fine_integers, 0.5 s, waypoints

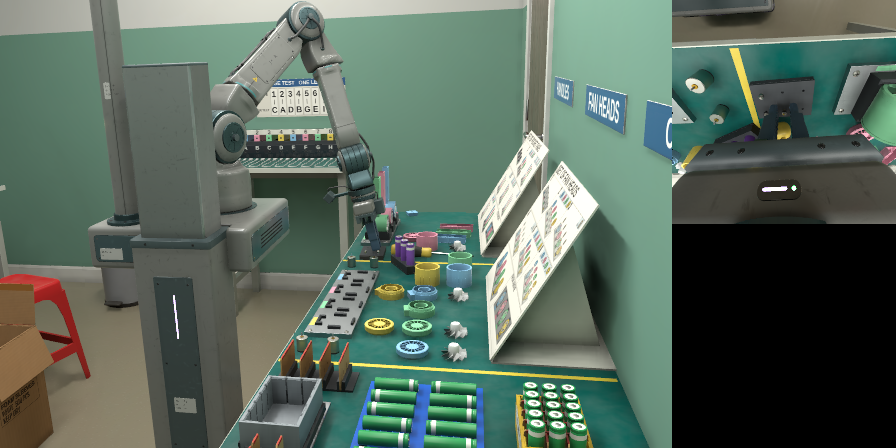R 283 -321 829, 0 -23 -97, 100 4 -1, 16. Base. Camera -1285 -548 1285, 95 20 -24, 20 -98 -4
28257,-32072,82890,20593,21421,-2409,1609,0,0,0

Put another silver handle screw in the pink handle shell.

28265,-32132,82771,20598,21400,-2417,9,9,-4,-2
